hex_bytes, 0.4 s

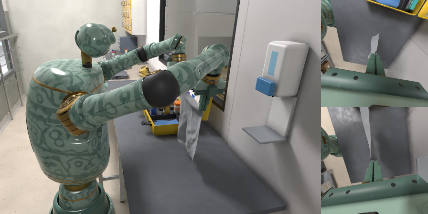R 171 334 823, -6 97 25, 96 -1 27, 2. L 105 335 1077, 8 96 -26, 96 -1 26, 2. Base. Camera 663, 1 38 93, 100 -3 0

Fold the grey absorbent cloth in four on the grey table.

801822808800800800FFF802815807800800800FF2800800800
